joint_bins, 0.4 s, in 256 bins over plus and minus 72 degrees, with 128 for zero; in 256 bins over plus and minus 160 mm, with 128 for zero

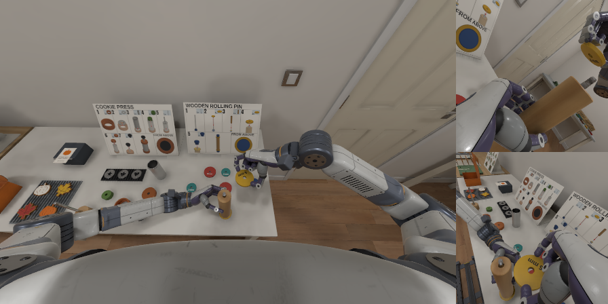R joints 31 50 -44 137 68 -65 36, 341 -53 322, -32 37 -87, 75 66 0, 33, tips 15 14 111, 15 79 111, 6 45 63, -10 43 56, -22 41 51. L joints 24 46 -80 94 -3 38 121, 309 12 163, -50 -86 -4, -86 50 -1, 41, tips 15 -15 124, 21 -71 125, 5 -72 125, -12 -72 121, -27 -68 110. Torso joints 909. Base. Head 0 54. Camera 123 0 770, 58 0 -81, 0 -100 0

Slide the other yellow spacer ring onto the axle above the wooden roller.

135 109 112 121 127 121 112 48 128 128 128 128 128 128 128 128 128 128 128 128 128 128 128 128 128 128 128 128 128 128 70 128 128 128 128 128 128 128 128 128 128 128 128 128 128 128 128 128 128 128 128 128
